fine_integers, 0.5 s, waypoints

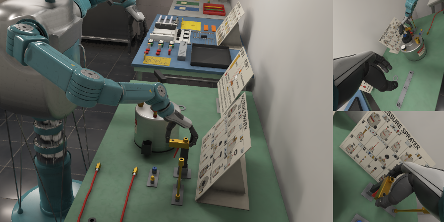R 597 -190 151, 0 0 -100, 100 0 0, 72, tips 15 2 125, 24 88 125, 7 88 125. L 335 337 384, 0 0 -100, -87 50 0, 39, tips 15 -20 124, 23 -74 126, 6 -74 125. Base. Camera 604 -1276 868, -5 88 -48, 99 10 6
59715,-18955,15068,22234,22184,9,7163,1515,150,12459,2363,8798,12547,661,8828,12534,33528,33686,38434,15696,-27198,-6,3918,1537,-1998,12442,2328,-7402,12550,643,-7431,12533,0,0,0

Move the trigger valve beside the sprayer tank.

59715,-18955,18568,22181,22193,49,5668,1612,2224,12456,2278,7655,12537,648,7804,12424,33459,33695,38434,15699,-27201,-5,4028,1528,-2010,12442,2325,-7408,12548,641,-7436,12529,-1,59,1
